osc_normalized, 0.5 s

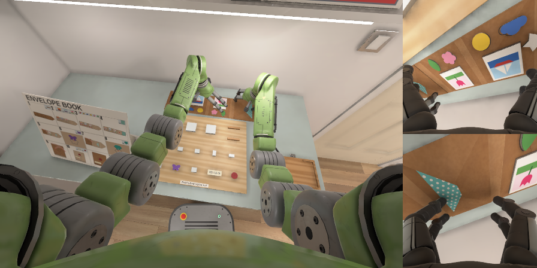R 678 -244 34, 45 2 -89, 40 89 22, 86, tips 18 -51 147, 18 51 146, -18 51 146, -18 -51 147. L 674 -39 43, 13 -24 -96, 64 76 -10, 126, tips 18 100 127, 18 -101 129, -18 -102 129, -18 102 129. Base. Head 0 60. Camera 100 0 691, 50 0 -87, 0 -100 0

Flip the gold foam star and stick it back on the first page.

[0.000, 0.000, 0.000, 0.000, 0.000, 0.000, -0.38, 0.000, 0.000, 0.000, 0.000, 0.000, 0.000, 0.000, 0.000, 0.000, 0.000, 0.000, 0.000, 0.115, 0.029, -0.054, 0.020, -0.035, 0.557, -1.00, 0.000, 0.000, 0.000, 0.000, 0.000, 0.000, 0.000, 0.000, 0.000, 0.000, 0.000, 0.000, 0.000, 0.000, 0.000, 0.000, 0.000]
